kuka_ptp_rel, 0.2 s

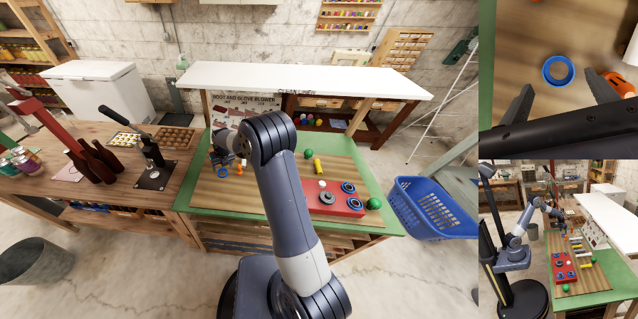R joints -33 49 72 0 49 3, 537 307 77, 15 10 -98, 49 -87 -1, 76. Torso joints 518. Base. Camera 20 163 703, 68 8 -73, 11 -99 0

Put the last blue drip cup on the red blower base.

PTP_REL {A1 -0.16, A2 2.26, A3 -0.37, A4 -0.04, A5 -1.90, A6 0.18}
